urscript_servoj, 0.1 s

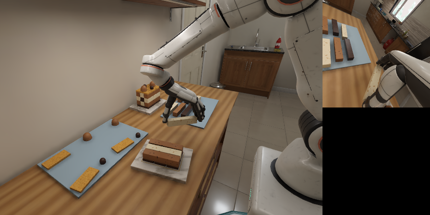R joints -2 24 102 -57 102 114, 514 -96 111, -1 -2 -100, -70 -71 2, 136, tips 21 -18 174, 30 148 177, 6 146 178, -18 142 173, -38 138 150. Torso joints 537. Base. Camera 261 506 509, 46 -75 -47, -85 -52 -1
servoj([-0.0315, 0.4151, 1.7744, -0.9966, 1.7845, 1.9889])
rq_move(0)
set_thumb([0.021, -0.018, 0.174])
set_index([0.030, 0.148, 0.177])
set_middle([0.006, 0.146, 0.178])
set_ring([-0.018, 0.142, 0.173])
set_little([-0.038, 0.138, 0.150])
set_torso([0.537])
set_base([0.000, 0.000, 0.0000])

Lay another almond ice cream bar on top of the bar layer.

servoj([-0.0772, 0.4532, 1.7053, -0.9395, 1.9059, 2.0708])
rq_move(14)
set_thumb([0.020, -0.015, 0.175])
set_index([0.030, 0.146, 0.178])
set_middle([0.006, 0.140, 0.179])
set_little([-0.039, 0.142, 0.148])
set_base([0.000, 0.000, 0.0001])
